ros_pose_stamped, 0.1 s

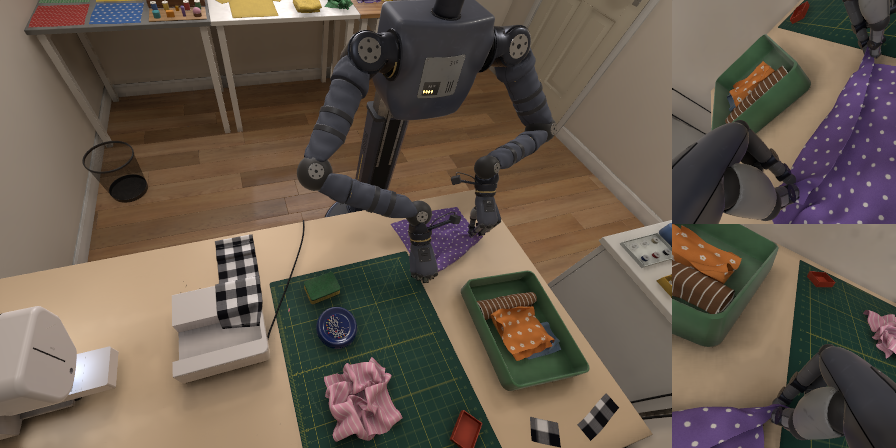R 527 -105 774, 4 20 -98, 98 -20 0, 0, tips 12 40 125, 17 51 126, 6 45 63, -10 43 56, -22 42 51. L 428 105 801, 6 0 -100, -99 14 -6, 0, tips 15 -38 125, 17 -51 126, 6 -45 62, -10 -43 56, -22 -42 51. Base. Camera 874 -573 1677, -54 23 -81, 28 96 8
right_pose: {position: {x: 0.5267, y: -0.1055, z: 0.7742}, orientation: {x: -0.771, y: -0.629, z: -0.080, w: 0.066}}
right_gripper: {position: 0.0000}
right_thumb: {thumb_x: 0.0125, thumb_y: 0.0400, thumb_z: 0.1251}
right_index: {index_x: 0.0172, index_y: 0.0511, index_z: 0.1256}
right_middle: {middle_x: 0.0063, middle_y: 0.0448, middle_z: 0.0627}
right_ring: {ring_x: -0.0101, ring_y: 0.0427, ring_z: 0.0556}
right_little: {little_x: -0.0219, little_y: 0.0418, little_z: 0.0509}
left_pose: {position: {x: 0.4277, y: 0.1046, z: 0.8007}, orientation: {x: -0.656, y: 0.754, z: -0.021, w: 0.023}}
left_gripper: {position: 0.0000}
left_thumb: {thumb_x: 0.0153, thumb_y: -0.0380, thumb_z: 0.1249}
left_index: {index_x: 0.0175, index_y: -0.0514, index_z: 0.1257}
left_middle: {middle_x: 0.0063, middle_y: -0.0448, middle_z: 0.0625}
left_ring: {ring_x: -0.0099, ring_y: -0.0429, ring_z: 0.0560}
left_little: {little_x: -0.0216, little_y: -0.0416, little_z: 0.0513}
base: {forward: 0.0000, left: 0.0000, turn_left: 0.000}

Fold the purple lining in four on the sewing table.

right_pose: {position: {x: 0.5267, y: -0.1056, z: 0.7741}, orientation: {x: -0.771, y: -0.628, z: -0.080, w: 0.066}}
right_thumb: {thumb_x: 0.0177, thumb_y: 0.0670, thumb_z: 0.1138}
right_index: {index_x: 0.0208, index_y: 0.0271, index_z: 0.1137}
right_middle: {middle_x: 0.0063, middle_y: 0.0442, middle_z: 0.0633}
right_ring: {ring_x: -0.0106, ring_y: 0.0425, ring_z: 0.0558}
right_little: {little_x: -0.0215, little_y: 0.0418, little_z: 0.0510}
left_pose: {position: {x: 0.4398, y: 0.1094, z: 0.8083}, orientation: {x: -0.662, y: 0.747, z: -0.036, w: 0.044}}
left_gripper: {position: 0.0003}
left_thumb: {thumb_x: 0.0171, thumb_y: -0.0601, thumb_z: 0.1158}
left_index: {index_x: 0.0203, index_y: -0.0294, index_z: 0.1159}
left_middle: {middle_x: 0.0063, middle_y: -0.0449, middle_z: 0.0624}
left_ring: {ring_x: -0.0103, ring_y: -0.0424, ring_z: 0.0562}
left_little: {little_x: -0.0209, little_y: -0.0415, little_z: 0.0509}
